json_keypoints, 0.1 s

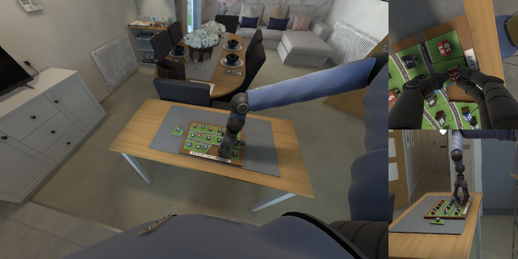R 546 -206 54, 1 1 -100, -79 62 0, 16, tips 0 -20 177, 15 21 178, -15 18 178. Base. Camera 133 -7 766, 64 -1 -77, -2 -100 0
{"arm": {"points": [545.5, -207.7, 174.5, 560.8, -217.7, 54.5, 532.1, -195.2, 54.5], "thumb": [0.0, -19.8, 177.2], "index": [15.2, 20.6, 178.3], "middle": [-15.2, 17.7, 177.7]}, "base": [0.0, 0.0, 0.000]}

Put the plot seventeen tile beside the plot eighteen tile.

{"arm": {"points": [545.3, -207.8, 171.2, 559.5, -216.9, 51.2, 533.1, -196.2, 51.2], "thumb": [0.0, -18.3, 176.8], "index": [15.2, 18.5, 177.6], "middle": [-15.2, 17.3, 177.7]}}
